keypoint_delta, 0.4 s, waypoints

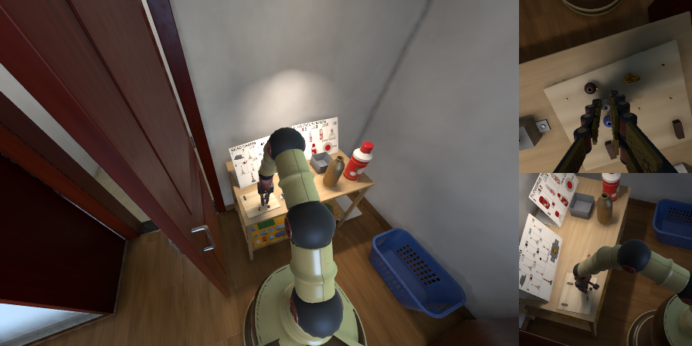R 37 952 625, 0 100 1, -99 0 -10, 13. Camera 1001, 0 74 68, 100 0 0

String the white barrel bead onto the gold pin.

R581388543485500489511500508
